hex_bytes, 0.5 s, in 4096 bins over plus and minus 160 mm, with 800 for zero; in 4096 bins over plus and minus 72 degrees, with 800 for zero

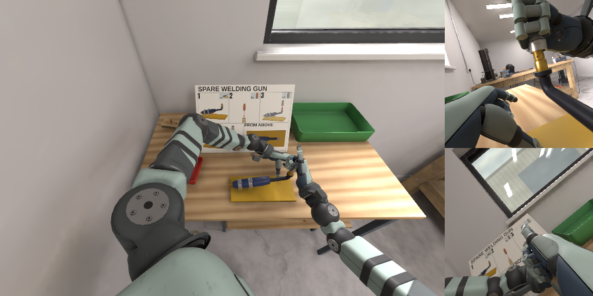R 192 455 355, -85 -10 51, 52 -13 84, 0, tips 47 84 66, 19 36 53, 4 34 52, -10 33 53. L 269 595 375, 36 68 -64, -90 43 -6, 61, tips 13 11 103, 13 -89 104, 5 -37 63, -8 -34 55. Base. Head 52 49. Camera 1488, 0 75 66, 100 0 0

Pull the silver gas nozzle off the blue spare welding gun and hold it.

9B983F82B800800800FFF8487DA80C7FE7E87EA8017F27F87F67ED7F67F98007FF8008008003D87F27FC800800800800800800800800800800800800800800800
